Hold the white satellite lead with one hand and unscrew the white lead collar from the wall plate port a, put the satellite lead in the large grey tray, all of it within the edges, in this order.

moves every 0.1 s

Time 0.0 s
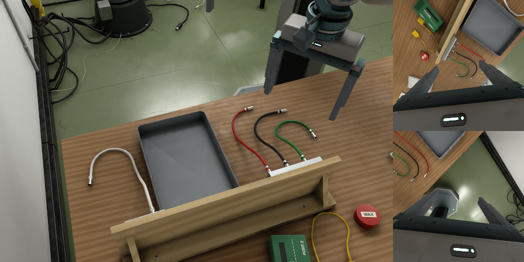C551 R495622465500600500415500553128e441566529 L553625374500600500415500552128e637568388

R501499501 L501499501
B501498502
B502493507
B504485513
B506476520
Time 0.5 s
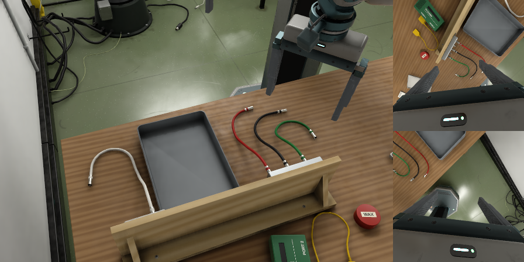C551 R493622463500600500414500550128e438566527 L554625373500600500414500550128e637568390

B508469527
B510462533
B512456538
B514450544
B516446549
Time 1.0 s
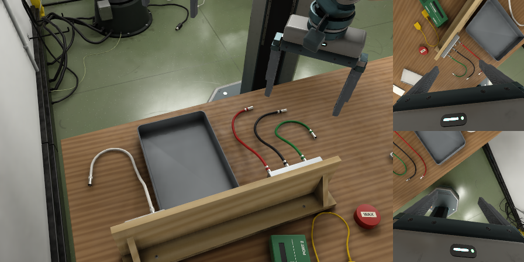C551 R482622455500600500407500538128e420566512 L555625375500600500407500538128e634568401

B518441553
B519437556
B520434558
B521432560
B521430562
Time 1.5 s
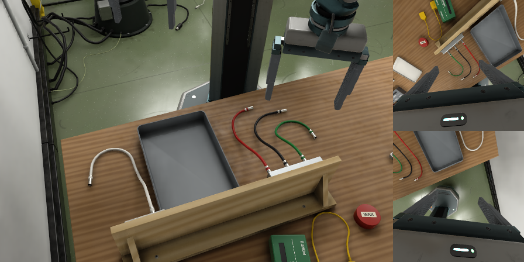C551 R468622440500600500402500520128e396566482 L555625375500600500402500520128e628568418

B521429563
B521430562
B521432561
B520434559
B519437556
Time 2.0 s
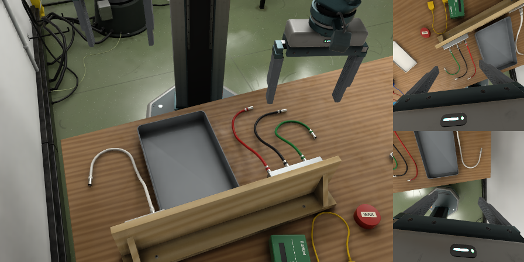C551 R456622418500600500400500495128e376566445 L556625377500600500400500495128e617568435

B518440553
B516445549
B514450544
B512456539
B511462534
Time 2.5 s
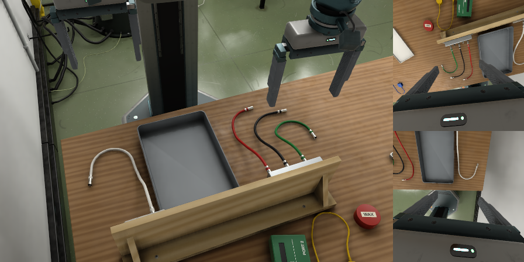C551 R450622402500600500402500478128e368566414 L556625378500600500402500478128e607568446

B509469528
B506476521
B504484514
B502492507
hold
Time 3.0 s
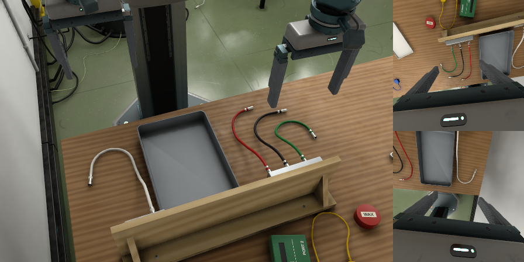C551 R449622396500600500404500473128e366566401 L556625378500600500404500473128e602568450

hold
hold
hold
hold
R504505492500500498497 L486506499495499500491
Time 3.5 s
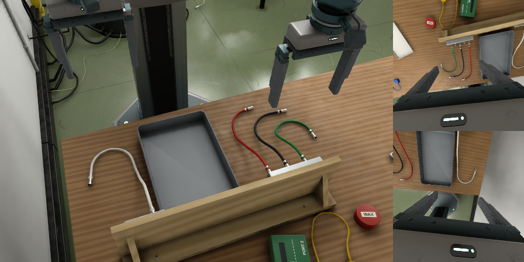C551 R449622396500600500404500473128e366566401 L556625378500600500404500473124e602568450

R510510484499499496500 L472514497490498500478
R515515474499499493494 L457523495485497500500
R518519468499498492490 L446528493482496500484
R519522463498498490500 L437532491479496500500
R520526459497498489494e501524495 L430535491476495501484e484516482
